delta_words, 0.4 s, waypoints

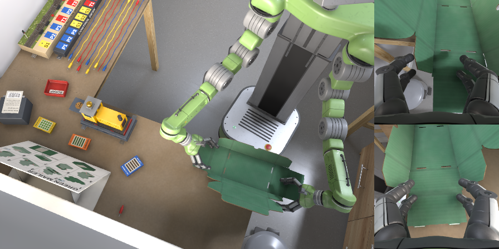R 128 1432 432, 69 67 -27, -37 0 -93, 87, tips 19 -52 147, 18 52 146, -18 51 146, -18 -52 147. L 437 1430 267, -71 67 23, 30 -1 95, 91, tips 18 54 147, 18 -53 147, -18 -54 146, -18 53 147. Base. Camera 2281, 2 92 38, 100 -2 0

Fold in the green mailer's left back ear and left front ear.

R right 5 down 10 tipaway 0 open 1t500499500i500499500m500500500r500500499 L left 12 up 8 away 62 tipaway 0 open 1t500500500i500500500m500500500r500500500 B500500500
